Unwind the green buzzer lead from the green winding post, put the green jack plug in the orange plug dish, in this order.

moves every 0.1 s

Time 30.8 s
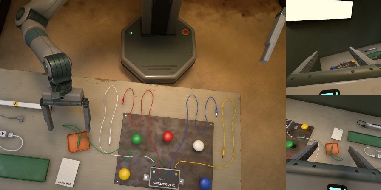C574 R430723283496576435400500505128e388707391 L587635303458519411409491541128e679671389

hold
hold
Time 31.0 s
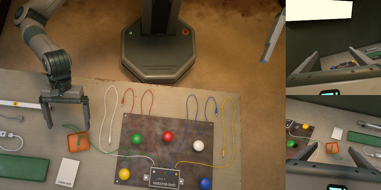C574 R430722284496576436400500505128e388706391 L587635303458519411409491541128e679671389

R500498501
hold
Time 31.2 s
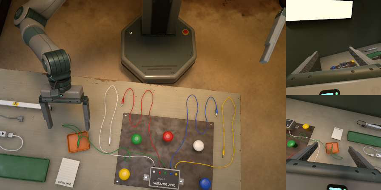C574 R430721284497577436400500505128e387706391 L587635303458519412409491541128e679671389

hold
hold
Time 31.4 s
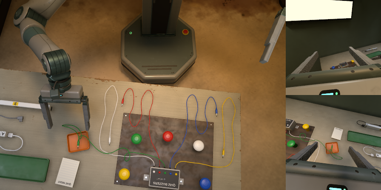C574 R430721284497577436400500505128e387706391 L587635303458519412409491541128e679671389

hold
hold
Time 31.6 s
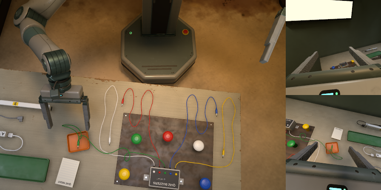C574 R430721284497577436400500505128e387706390 L587635303458519412409491541128e679671389

hold
hold
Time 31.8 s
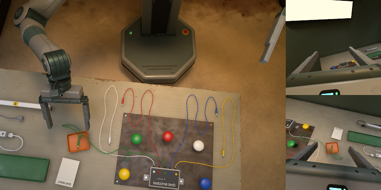C574 R430721284497577436400500505128e388706390 L587635303458519412409491541128e679671389

done
